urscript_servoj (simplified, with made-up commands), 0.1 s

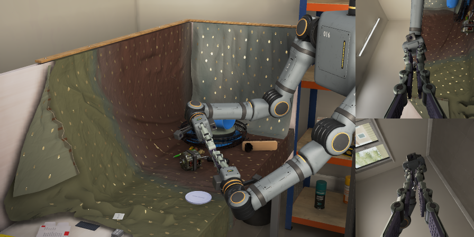R joints 15 10 79 85 -88 -156, 519 -61 282, 8 97 -25, -34 -21 -92, 13. L joints 33 0 30 101 -99 156, 522 -9 269, -6 -97 24, -4 -24 -97, 6. Torso joints 851. Camera 1111 1415 906, -29 -90 -31, -95 31 -1
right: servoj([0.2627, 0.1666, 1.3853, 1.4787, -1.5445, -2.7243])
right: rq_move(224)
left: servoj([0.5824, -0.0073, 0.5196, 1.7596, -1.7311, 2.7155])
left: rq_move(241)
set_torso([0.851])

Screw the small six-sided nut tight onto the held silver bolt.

right: servoj([0.2651, 0.1658, 1.3794, 1.4813, -1.5457, -2.8823])
right: rq_move(255)
left: servoj([0.5810, -0.0074, 0.5236, 1.7593, -1.7314, 2.8767])
left: rq_move(255)
